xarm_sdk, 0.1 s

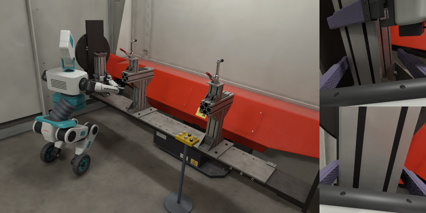R 639 95 223, 51 86 0, 86 -51 0, 128. L 590 59 129, 99 15 1, 15 -99 0, 128. Base. Camera -1540 -1500 1043, 85 33 -41, 39 -92 7
right.set_servo_cartesian([639.3, 95.2, 223.3, -114.4, -89.9, -6.5])
right.set_gripper_position(850)
left.set_servo_cartesian([589.9, 58.5, 129.0, -3.5, -89.5, -168.0])
left.set_gripper_position(850)
base.move(0.0, 0.0, 0.0)

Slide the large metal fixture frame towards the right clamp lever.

right.set_servo_cartesian([671.2, 64.8, 224.2, -63.5, -89.2, -61.8])
left.set_servo_cartesian([594.3, 30.5, 132.9, -22.5, -89.0, -154.1])
base.move(0.2, -0.1, 0.0)
